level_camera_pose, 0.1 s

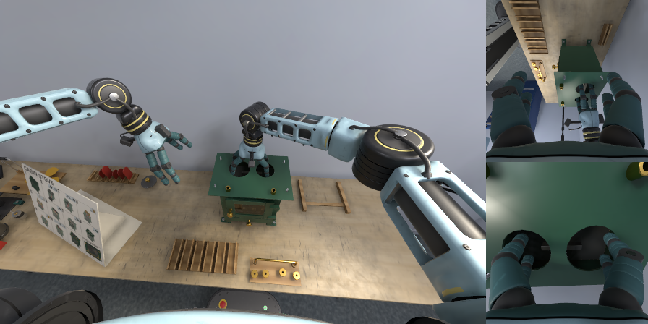R 25 510 391, -4 100 -6, -100 -4 6, 109, tips 19 -64 131, 19 61 131, -19 61 131, -19 -63 131. L -192 392 330, 37 93 -2, 6 -1 100, 112, tips 18 65 131, 19 -66 131, -19 -66 131, -19 66 131. Base. Camera 783, 0 77 64, 100 0 0
R506627348496600494400496506109t500500500i500500500m500500500r500500500 L452598332537593498506499600112t500500500i500500500m500500500r500500500 B500500500

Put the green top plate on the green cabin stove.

R507621348495600494400495505098t500509502i500490501m500489502r500512502 L453598332r500499500
